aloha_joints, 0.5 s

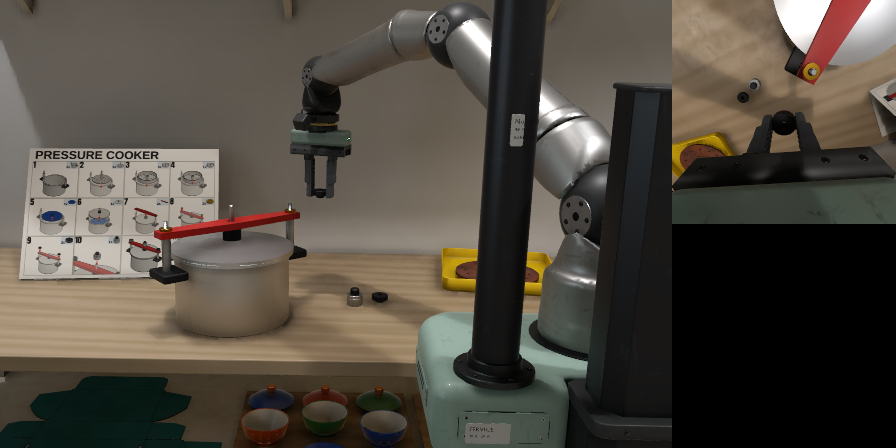R joints -26 52 15 57 -12 72 -123, 604 366 222, 0 0 -100, 31 95 0, 30. Torso joints 581. Base. Camera -830 323 498, 97 1 -23, 1 -100 2
[-0.456, 0.899, 0.254, 1.002, -0.210, 1.260, -2.145, 0.27, 0.581, 0.000, 0.000, 0.000]

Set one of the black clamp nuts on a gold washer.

[-0.503, 0.903, 0.369, 1.000, -0.294, 1.281, -2.699, 0.20, 0.580, 0.000, 0.000, 0.000]
